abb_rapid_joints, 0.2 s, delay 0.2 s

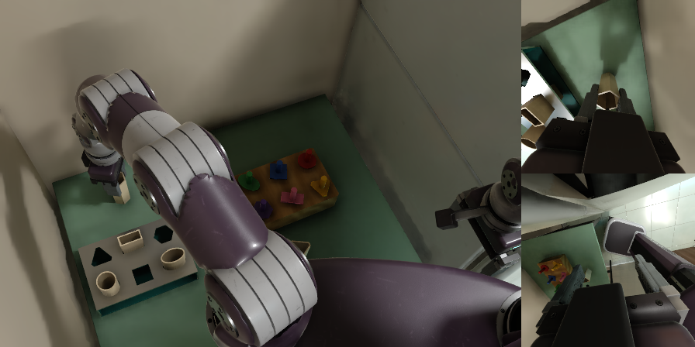R joints -14 -5 39 139 0 7 79, 229 -146 314, 0 0 -100, -91 -42 0, 94. L joints 42 74 24 56 0 27 45, 405 496 73, 0 0 -100, 100 -4 0, 36. Torso joints 889. Base. Camera -141 208 1175, 48 -1 -88, 7 -100 5
T_ROB_R: MoveAbsJ [-13.8,-4.7,39.2,138.6,-0.1,6.8,79.1], vmax, fine, tool0;
T_ROB_R: g_MoveTo 94.0;
T_ROB_L: MoveAbsJ [41.8,73.6,23.5,55.7,0.4,27.2,45.4], vmax, fine, tool0;
T_ROB_L: g_MoveTo 35.5;
Set_torso [888.9];
Set_base [0.0,0.0,0.0];

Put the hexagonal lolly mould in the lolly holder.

T_ROB_R: MoveAbsJ [-13.6,-4.9,39.2,138.8,-0.1,6.7,78.9], vmax, fine, tool0;
T_ROB_L: MoveAbsJ [41.1,57.5,30.7,70.7,0.5,21.1,36.5], vmax, fine, tool0;
T_ROB_L: g_MoveTo 24.8;
Set_base [0.0,-0.1,0.0];
